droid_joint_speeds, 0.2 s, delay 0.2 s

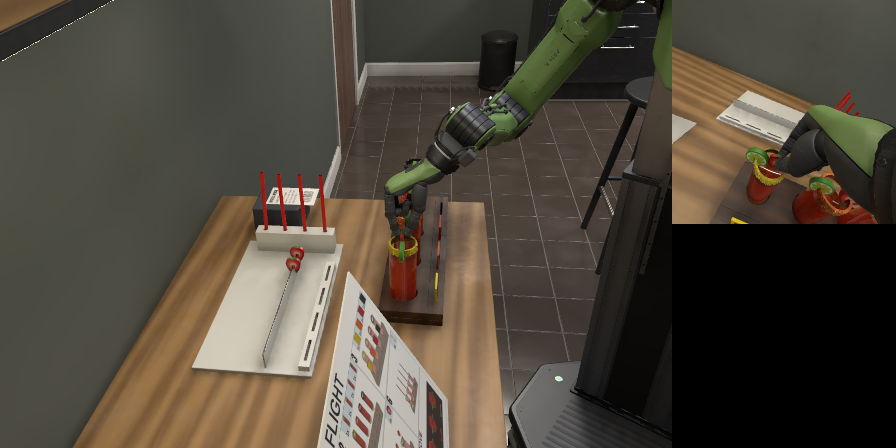R joints -1 31 118 -88 74, 470 -355 1009, 24 10 -97, 49 -87 3, 0, tips 15 40 125, 16 56 126, 6 44 68, -10 40 60. Torso joints 851. Base. Camera 1245 184 1644, -62 -56 -55, -64 76 -6

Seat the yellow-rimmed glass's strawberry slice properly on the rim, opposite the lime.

[0.03, 0.04, 0.10, -0.11, 0.00, 1.00, 0.000, 0.000, 0.000, 0.000, 0.000, 0.000, 0.000, 0.003, -0.006, 0.000, 0.004, -0.009, 0.000, 0.000, 0.000, 0.00]
